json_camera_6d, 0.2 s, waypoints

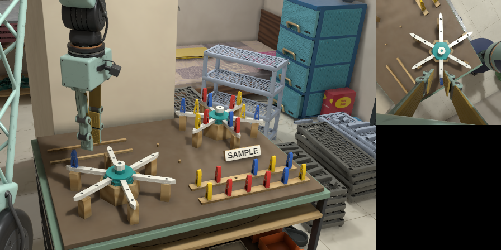R -261 35 1222, -5 89 45, -31 41 -86, 32. Base. Camera 1538, 5 -89 -45
{"arm": {"position": [-0.261, 0.035, 1.222], "rotation": [0.950, 0.184, -0.254, -0.309, 0.415, -0.856], "gripper": 0.032}, "base": [0.000, 0.000, 0.000]}

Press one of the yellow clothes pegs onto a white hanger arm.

{"arm": {"position": [-0.201, 0.042, 1.229], "rotation": [0.883, 0.247, -0.400, -0.468, 0.377, -0.799], "gripper": 0.032}, "base": [0.000, 0.000, 0.000]}
